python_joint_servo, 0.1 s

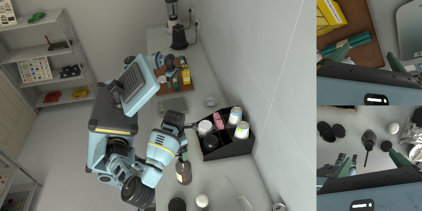R joints 159 57 -100 113 -56 106 38, 377 -280 308, 0 -1 -100, 35 -94 1, 110. L joints 116 84 -87 105 91 -94 -13, 418 504 95, 2 1 -100, -55 -83 -2, 110. Torso joints 436. Base. Camera 368 -860 1165, -6 72 -69, 99 -7 -15
right.servo_j([2.774, 0.988, -1.753, 1.964, -0.978, 1.856, 0.664])
right.gripper.move(0.110)
left.servo_j([2.021, 1.471, -1.522, 1.828, 1.580, -1.645, -0.228])
left.gripper.move(0.110)
torso.move(0.436)
base.move(0.000, 0.000, 0.000)

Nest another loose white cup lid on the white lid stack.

left.servo_j([1.988, 1.605, -1.509, 1.809, 1.577, -1.626, -0.167])
